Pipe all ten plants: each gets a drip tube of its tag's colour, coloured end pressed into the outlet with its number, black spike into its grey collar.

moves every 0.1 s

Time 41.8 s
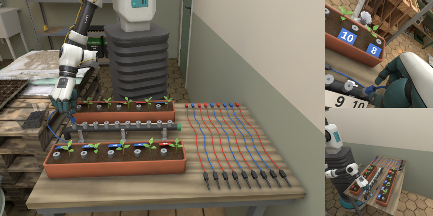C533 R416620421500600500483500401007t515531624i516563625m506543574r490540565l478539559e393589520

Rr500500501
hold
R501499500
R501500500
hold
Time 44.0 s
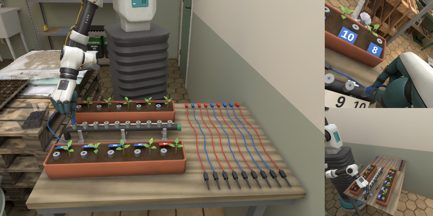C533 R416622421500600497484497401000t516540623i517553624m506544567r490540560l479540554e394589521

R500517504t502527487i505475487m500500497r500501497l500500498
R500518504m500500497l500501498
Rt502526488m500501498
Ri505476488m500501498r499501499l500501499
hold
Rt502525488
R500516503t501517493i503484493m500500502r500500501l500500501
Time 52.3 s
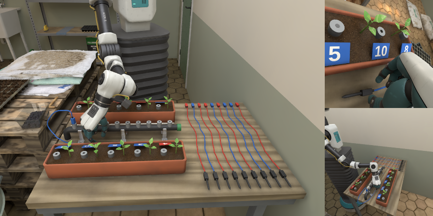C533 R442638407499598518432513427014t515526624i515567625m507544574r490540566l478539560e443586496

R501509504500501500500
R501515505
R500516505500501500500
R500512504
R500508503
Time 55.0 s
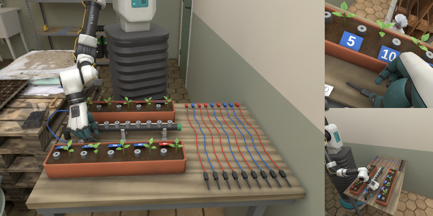C533 R439636408533593514500515401009t515529624i515564625m507544574r490540566l479540559e410590505

R497501500497487491500
R498504500498490493500
R499504500498494495500
R500504500
R501502501500499499500
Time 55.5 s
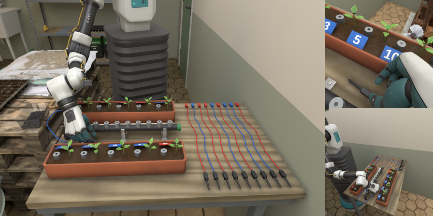C533 R437638407541590516517510402009t515529624i515564625m507544574r490540566l479540559e404587503

hold
hold
R502501502499498500500
R503504502498495499500
R506508503497491499500
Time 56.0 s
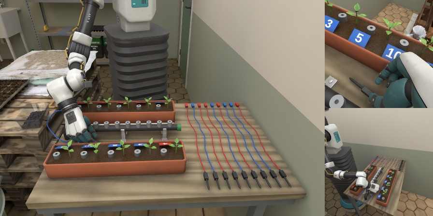C533 R438640408541589517521509403009t515529624i515564625m507544574r490540566l479540559e404587503

R507510504496489498500
R507511504496491498500
R505510504498495499500
R505507503499498500500
R504505503
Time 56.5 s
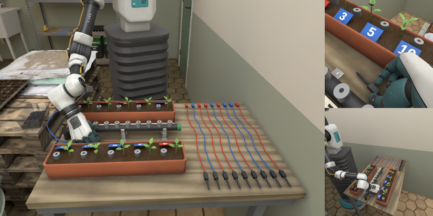C533 R441645409541589519533505406009t515529624i515564625m507544574r490540566l479540559e406587501

hold
R501501501
hold
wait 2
Rt500504500i500497500
hold
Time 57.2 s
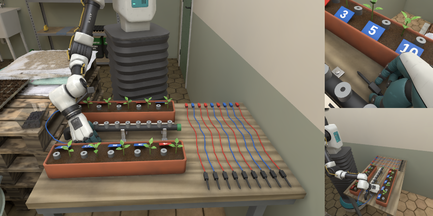C533 R441646409540590518533505406009t515530624i515563625m507544574r490540566l479540559e407587502

Rt500504500i500496500
Rt500504500i500496500
Rt500501500i500499500
Rt501510497i502488496m500500499r500500499
Rt503522491i504477490m500500497r500500497l500500498
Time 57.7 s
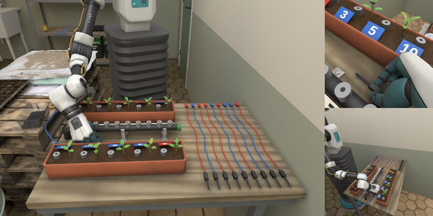C533 R441646409540590518533504406003t515534624i516560625m507544574r490540566l479540559e407587502

Rt504531485i506469484l501500497
Ri506471485m500500497r500500497
Ri506470485m500500497r500500497l501501498
Rm500500497r500500497l500500498
R501498501t506528487m500500497r500500497l500500498
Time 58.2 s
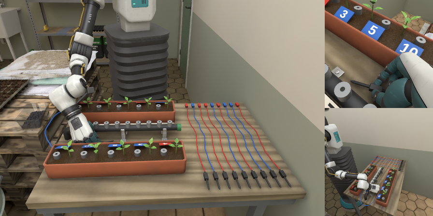C533 R441646409540590518533505406000t513537623i516558625m507544569r490540561l479540555e407587502

R501496501i506470484m500500497r500500497l500500498
R501491501
R501485501t507521492i504476489m500500497r500501497l500501498
R501477502t506513496i502484494m500500497l500501498
R500470502500500501500t506511497i502486495l500501498
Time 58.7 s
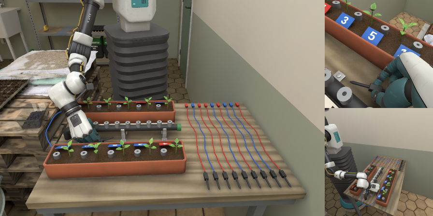C533 R441641409541590518533504406000t513536623i516558625m507544565r490541557l478541552e405587502

R500464501500500504500t505512496i502487495m500501498r500501499
R502458500500500509500t504515495i502486495l500501499
R504453499500499515500t504519493i503483493r499502499
R505449499500499521500t504522491i504479491
R505447499499500525500t504525490i505476489
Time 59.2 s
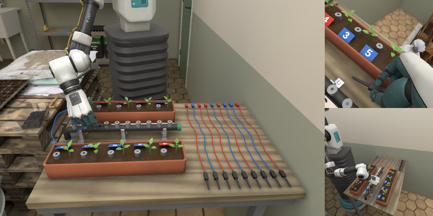C533 R441620409522596518532510406001t516536624i516558625m507545563r490543556l478542551e407586500

R504449498499501526500t504527488i505474487
R504455493499503526500t505530486i506471485
R503464487497506525500
R502476481494508523500
R501484475492509522500
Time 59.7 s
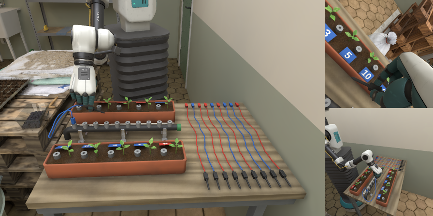C533 R441600403481597513517516403000t515536623i516558625m507545563r490543556l478542551e432583490

R501489472491507523500
R501491470489505525500
R502493471489502525500
R502495473490500526500
R502500476492497527500
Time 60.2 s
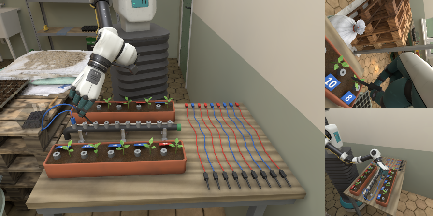C533 R439596388444583500505503400000t515536623i516558625m507545563r490543556l478542551e448577486

R502508480494495528500
R503519486496492527500
R503528492499491527500
R503534497501491523500
R503534500502492518500t504526488i505474487
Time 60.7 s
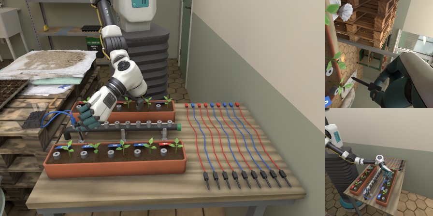C533 R439605380414549487516503401000t515536623i516558625m507545563r490543556l478542551e452575485

R502528501501495512500t504522491i504478490
R501520501500497507500t503514495i503485494m500500499r500501499
R501510501500499503500i502485494
R500505502t502512496i501487495
hold
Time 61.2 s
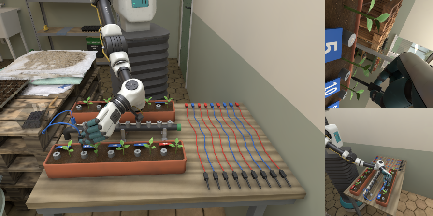C533 R439615380409538484520506402001t516536624i516558625m507545562r490543555l478542551e452573483

R500499501
hold
hold
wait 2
R500497502
hold
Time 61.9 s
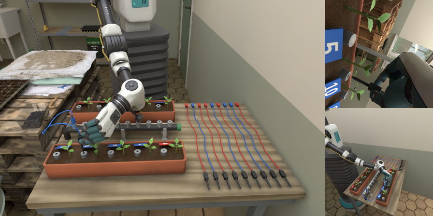C533 R439615380409538484520506402001t516535624i516558625m507545562r490543555l478542551e452573483

hold
hold
R501501502502500500500
R501503501504500500500
R501505501
R501504501
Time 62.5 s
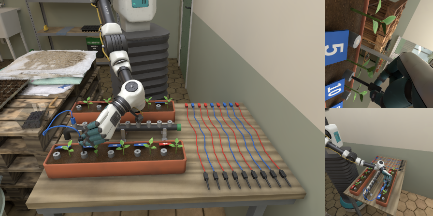C533 R439617380409538485520510403001t516535624i516558625m507545562r490543555l478542551e453571482

hold
R500499501
hold
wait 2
R501500502501498499500
R500503502501497497500
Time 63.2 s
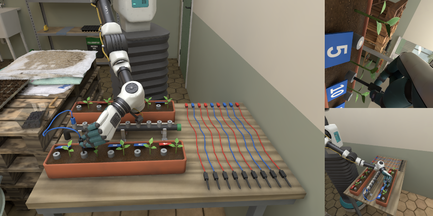C533 R439618380409539484521510403001t516535624i516558625m507545562r490543555l478542551e453572482

R500506503501497496500
R500505502500497497500
R500505502501497497500
R499506503501497496500
R500508503501496496500t503516494i503484493m500500501
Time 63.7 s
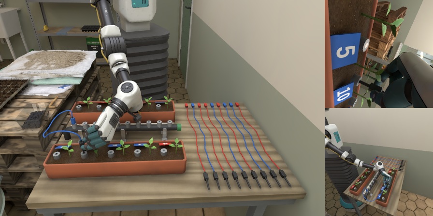C533 R439622380413545480527510404001t515535624i516558625m507545562r490543555l478542551e451575485

R500508502501497497500t504520493i504480492
R500505502501498498500t504523491i504477490
Rt505526489i504475488
Rt505529486i502472485
Rt506531485i504471484
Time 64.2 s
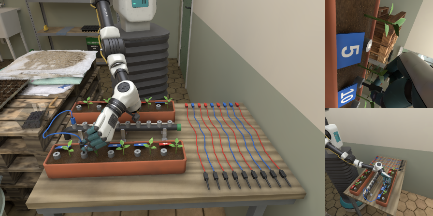C533 R439623380415548477531509405001t514536624i517557625m507545563r490543555l478542551e449577486

R500503502501500499500t505524490i503478490
R500500502501500498500t502508498i501492498
R500497502501499496500t500499500i500501500
R499496502504499488500t500497500i499502500
R497495501506499480500
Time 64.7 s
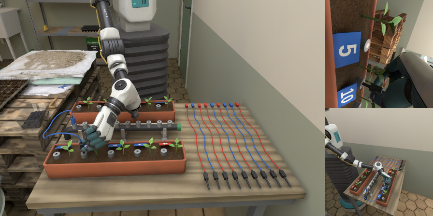C533 R439623380419555478532509406004t514533624i517560625m507545563r490543555l478542551e448579488

R496493501508498474500i500501500
R495493501509498471500
R495491500509498470500
R495489500509498469500
R496487500510497468500
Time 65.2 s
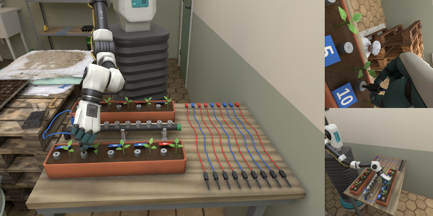C533 R438621380457589487539506408006t514532624i517561625m507545563r490543555l478542551e437580486

R496486500510497469500
R496487500509498472500
R497489500507499477500
R498493501504499485500m500499503r500498502l500499502
R500496502502500493500t500499500i499501500m500499506r500499503l500499503
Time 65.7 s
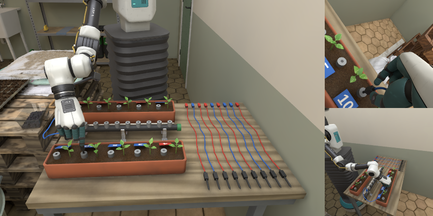C533 R437617380498600499544500410006t514532624i517561625m507545563r490543556l478542551e423575481

Rr500498507l501498506
Rm499500505r500499504l501499503
Ri499501500m499501504r500497504l501498504
R500498501t501499501m500500502r500498503l501499503
Rm500500502r500499503l501499503
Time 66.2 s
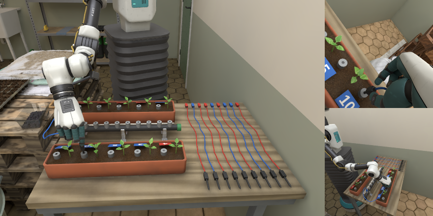C533 R437617380500600500544500410007t514531624i515563625m506545571r490539563l479539557e422574480

R500499501m500500502
R500499501r500501502l500500501
Rm500500502l500500501
hold
Rm500499501
Rt500506500i501495500
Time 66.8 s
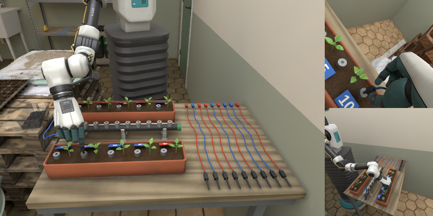C533 R437617380500600500544500410008t515531625i515563625m506544574r490540566l479539560e422574480

hold
Rt500506500i501495500
R500498501t500504499i500497499
Rt501513496i502488496m500500498r500500499l500500499
Rt500505498i500496499m499500500r500500501l501500500
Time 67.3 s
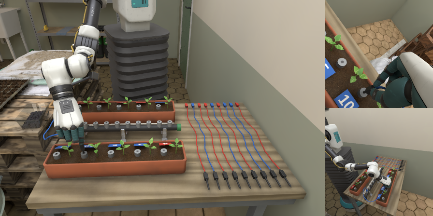C533 R437617380500600500544500410000t516539624i516555625m506543573r490540566l479539559e422574480

Rt501515494i502487495m500500498r500500498l500501498
R500497502t503526488i505476488m500500497r500500497l501500497
Rt503530485i505473485
R500498502t503528486i505474486m500500497r500500497l501500497
R501499502t502526487i505475487m500500497r500500497
R501500502t502525489i504477489m500500497l500500498
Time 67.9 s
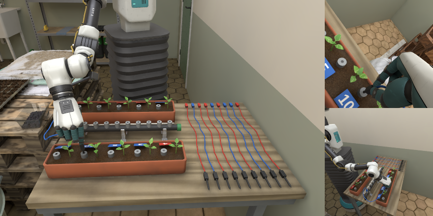C533 R437617380500600500544500410000t517540624i517554624m506544569r490540561l479539555e422574480

R501502502t501523490i504479490m500500497r500500497l500500498
R500506502t501520491i503481491m500500497l500501498
R500510502t500514495i502487495m500500497r500501497l500501498
R500515503t500513495i502488495m500500497l500501498
R500518503t500515494i501486494
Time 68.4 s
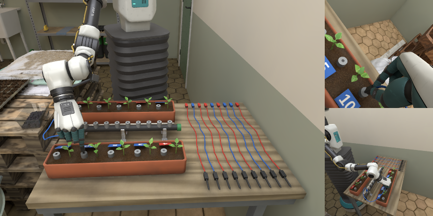C533 R437620380500600499544499410000t516540624i516555625m506544564r490541557l478540552e422574480

R500517503m500501498r500501499l500501499
R500513503t501517493i503484493
R499510504t501520492i503482492r499502499l500501499
R499511504t501523490i503479490
Rt501524489i503478489
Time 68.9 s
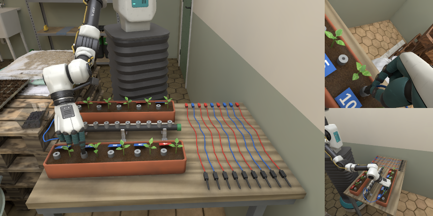C533 R437622379500600498544498410000t518542623i519553624m506545563r490542556l478542551e423574480

Rt500522490i501479490
Ri502480490
Rt502520491i503480491
Rt502519492i503481492
Rt501518492i502482492
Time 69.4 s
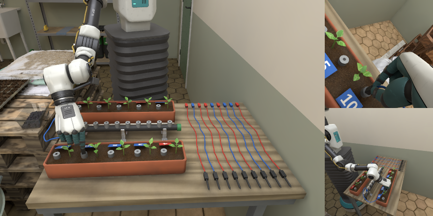C533 R437622380501600498544498410000t516542623i517553624m506545563r490542556l478542551e423575481

Rt501517493i502483493
Rt501514494i502487494
Rt498511496i497490496r500501500
R501510505t499508497i494494497m500500501r500500501l500500501
R497509503t502499500i497500499m500499506r500499502l500500503
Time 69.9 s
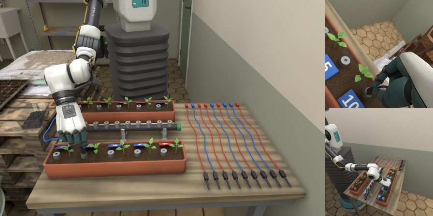C533 R438622380501600498544498410000t512542623i519552624m506545563r490543556l478542551e423575481

R497506502501500501500t503490501i496509501m500498508r500498505l500499505
R497501501t503488501i496511501m500500506r500498508l501498505
R498493501500500501500t502488501i496512501m500500506
R500484501t501493501i497510501m500500506
R504473504500499500500t500499500i499504500m500500504r500500502l500500502
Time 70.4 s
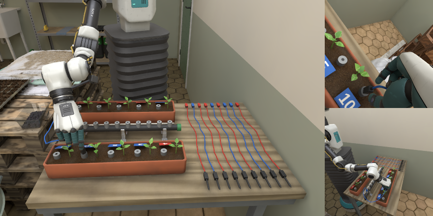C533 R437619380501600499544499410012t515528624i515566625m506543574r490540565l478540557e422575481

R507467506500498500500t500501500i500499500
R513468512502495499500r500500501
R520475518505493498500l501500501
R529484524508490497500
R536492529509489497500i500499500
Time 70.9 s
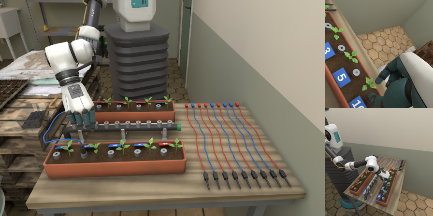C533 R446607388503600507554504416010t515529624i515564625m506544575r490540566l479540559e422575481

R540496533509488497500l500499501
R541498535509487496500
R541497535509487496500
R541498535509487496500
R541498535509487496500
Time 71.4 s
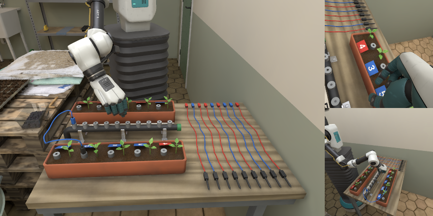C533 R467606406506597523572512432009t515529624i515564625m506544575r490540566l478539560e431579485

R540499535509487495500
R540499534509487495500
R541499535509487495500
R542499535509487495500
R541499534509487495500
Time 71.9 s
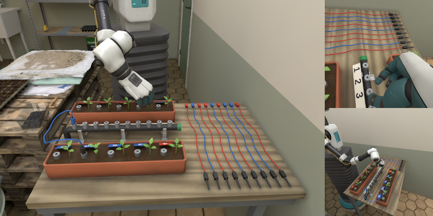C533 R488606424507592540587514453009t515529624i515564625m506544575r490540566l478539560e444581489

R538499532508487495500
R535499529508488496500
R526499522506491497500
R517499515504495498500
R509499509502497498500
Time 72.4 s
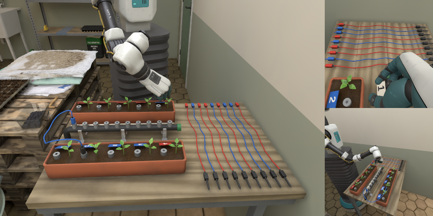C533 R502606436504586550594513469009t515529624i515564625m506544575r490540566l478539560e454580491

hold
hold
hold
R501498501 B499501502
B492504514
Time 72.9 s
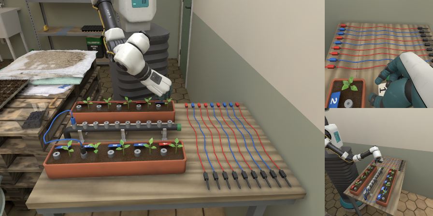C533 R503607437504586551595513470009t515529624i515564625m506544575r490540566l478539560e455580492

B482509532
B473513548
B469515556
B469514554
B476511542
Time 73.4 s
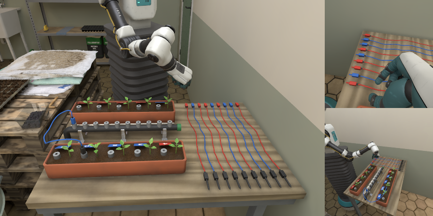C533 R524606462495586550598513487009t515529624i515564625m506544575r490540566l478539560e466580505

B487506524
hold
hold
hold
hold
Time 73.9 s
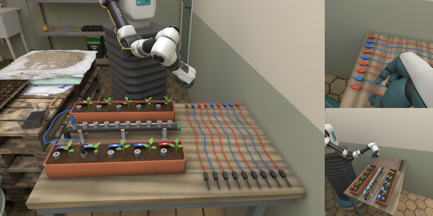C533 R526607462494586551599513489009t515529624i515564625m506544575r490540566l478539560e468579507

hold
hold
hold
hold
hold
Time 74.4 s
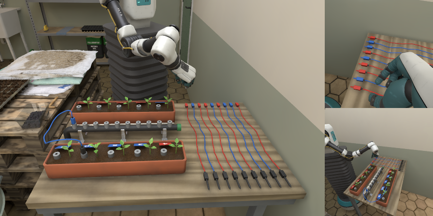C533 R526606464494586550599513489009t515529624i515564625m506544575r490540566l478539560e469580508

hold
R504499506501499500500
R509500512502497499500
R515505518503495498500
R518511521504494498500
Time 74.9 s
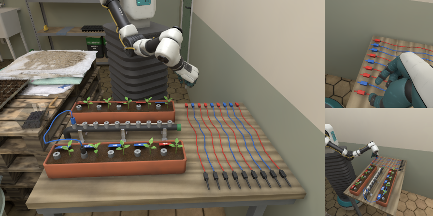C533 R530608468493585553599511495009t515529624i515564625m506544575r490540566l478539560e471579509

R518522522505494498500
R515531519504494498500
R509541513
R504546508500498499500
R500545504499500499500
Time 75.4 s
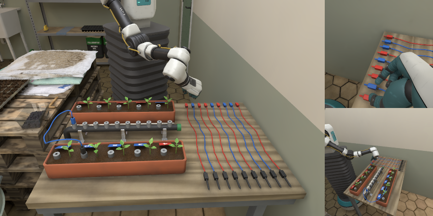C533 R536628475491582557600509503009t515529624i515564625m506544575r490540566l478539560e474579512

R500539503498500499500
R500528502
R500518502
R500507501
R500501501
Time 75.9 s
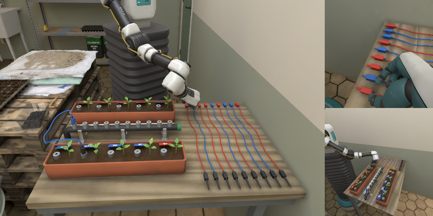C533 R535639476492583556600508502009t515529624i515564625m506544575r490540566l478539560e474578510

hold
hold
R501501503
R501504505
R500509509501499501500
R500511510
